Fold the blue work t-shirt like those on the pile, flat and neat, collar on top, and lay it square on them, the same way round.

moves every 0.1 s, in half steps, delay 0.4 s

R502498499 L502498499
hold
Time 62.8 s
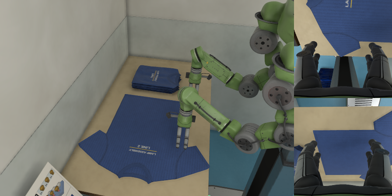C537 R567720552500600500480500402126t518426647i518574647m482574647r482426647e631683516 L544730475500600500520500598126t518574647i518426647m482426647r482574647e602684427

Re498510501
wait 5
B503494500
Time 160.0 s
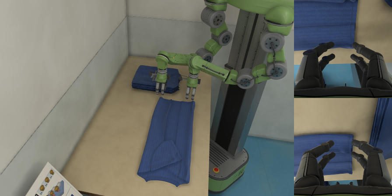C537 R524753603500600500525500597044t518470647i518530646m482530646r482470646e595702631 L573753590500600500525500597044t518530647i518470646m482470646r482530647e644700562

hold
hold
hold
hold
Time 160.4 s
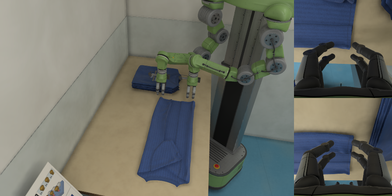C537 R524753603500600499519500598044t518470647i518530646m482530646r482470646e593702635 L573753593500600500519500598044t518530647i518470646m482470646r482530647e647700569

hold
hold
hold
hold
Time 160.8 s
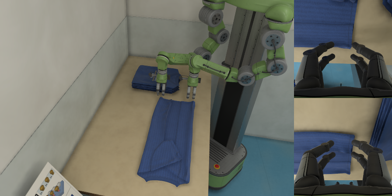C537 R524753602500600500519500598044t518470647i518530646m482530646r482470646e593702635 L573753592500600500519500598044t518530647i518470646m482470646r482530647e646700569

R504504498 L502504499
R504512500 L503512501
R507520501 L501520502
R507524501 L501526502
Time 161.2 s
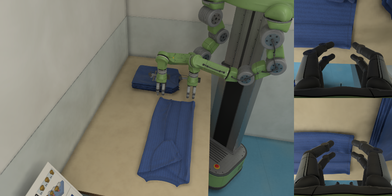C537 R524753602500600500519500598044t518470647i518530646m482530646r482470646e593702635 L573753593500600500519500598044t518530647i518470646m482470646r482530647e646700569

R508530499 L500532500
R508534499 L502536499
R511538500 L503538501
R511540500 L503538501
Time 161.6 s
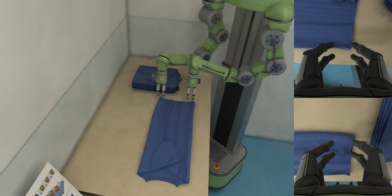C537 R525757602500600500519500598044t518470647i518530646m482530646r482470646e594704636 L573757593500600500519500598044t518530647i518470646m482470646r482530647e646701569

R511538500 L503540501
R511536500 L501538502
R509532501 L500534500
R509528501 L502528499
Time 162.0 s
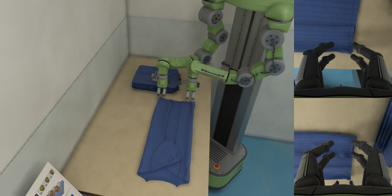C537 R526764602500600500519500598044t518470647i518530646m482530646r482470646e595706636 L573764593500600500519500598044t518530647i518470646m482470646r482530647e646703569

R509522501 L502520499
R504514500 L501514502
L503508501
R503504501
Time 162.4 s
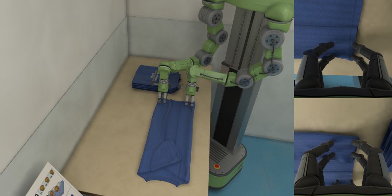C537 R528772602500600500519500598044t518470647i518530646m482530646r482470646e596708637 L573772593500600500519500598044t518530647i518470646m482470646r482530647e646706569

Rm500500501
Rt501500500i500502501
hold
Lr500502500
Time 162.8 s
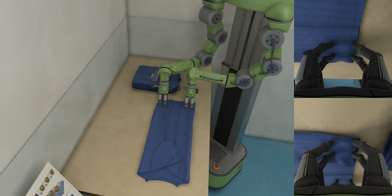C537 R528775602500600500519500598043t518470646i518529646m482530646r482470646e597709637 L573775593500600500519500598044t518530647i518470646m482470646r482529646e646706569

Rt500502500i500499500m500498500r500502500 Lt500498500i500502500m500502500r500499500
R502502499t500505500i500496500m500495500r500505500 L501504497t500495500i500505500m500505500r500496500
L502504495
R503504497t500505500i500496500m500495500 L502504495t500495500
R502502495t500505500i500496500m500495500r500504500 L502504495t500495500i500505500m500505500r500496500
Rt500505500i500496500m500495500r500504500 L502504495t500495500
R501504497t500505500i500496500m500495500r500504500 L502504495t500495500i500505500m500505500r500496500
R500502496t500505500i500496500m500495500r500504500 L502504495t500495500i500505500m500505500r500496501
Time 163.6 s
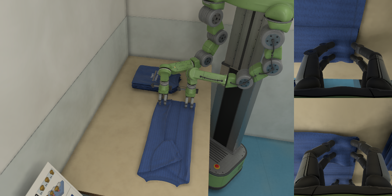C537 R528775602500600500519500598036t519474646i518526646m482527647r482474646e597709637 L573775593500600500519500598037t518526647i518473646m482473646r482527646e646706569

R500502496t500505500i500496500m500495500r500504500 L502504495t500495500i500505500m500505500
R501504497t500505500i500496500m500495500r500504500 L502504495t500495500i500505500m500505500r500496500
R501502497t500506500i500496500m500495500r500504500 L502504495t500495500i500505500m500505500r500495500
R501502497t500506500i500496500m500495500r500504500 L502504495t500495500i500505500m500505500r500495500
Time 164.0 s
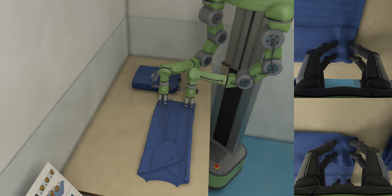C537 R528775601500600500519500598029t519478647i518523646m482524647r482477646e596709637 L572775592500600500519500598029t518522647i518476646m482476646r482525646e646706569

R500504496t500506499i500495500m500494499r500504500 L502504495t500495500i500505500m500505500r500495500
Rt500507499r500504500 L502504495t500494500i500505500m500505500r500495500
R503502497i500495500m500494500r500504500 L502504495t500494500i500505500m500506500r500495500
Rt500506500i500495500r500504500 Lt500494500i500506500m500506500r500495500
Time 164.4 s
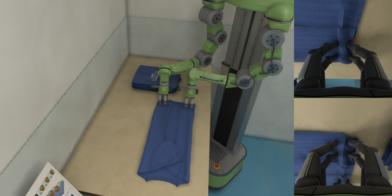C537 R528775600500600500519500598020t519483647i518519646m482520647r482481646e596709637 L572775591500600500519500598018t518516647i518482647m482480647r482521647e646706569

Rt500505500i500494500m500496500r500505500 Lt500498499i500507499m500507499r500495500
Rt500506500i500494500m500494500 Li500508499m500507499r500494500
Rt500502499i500493499r500505500 Li500503499m500508499r500494500
Ri500492499m500494500r500505500 L504506498m500503499r500493499
